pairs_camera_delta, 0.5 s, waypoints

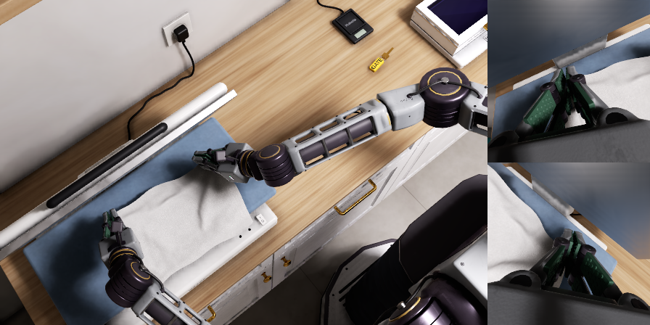R -101 -5 1314, -74 -5 67, 36 -87 33, 1. L -314 143 1261, -34 -46 82, 89 -44 13, 5. Camera 1377, -4 -38 -93

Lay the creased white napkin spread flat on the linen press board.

R: position x=-26 y=-16 z=+62 rotation rx=+0.1 ry=-0.6 rz=+0.0 grip=-1 | L: position x=-27 y=-15 z=+62 rotation rx=+0.3 ry=-0.6 rz=-0.1 grip=+2
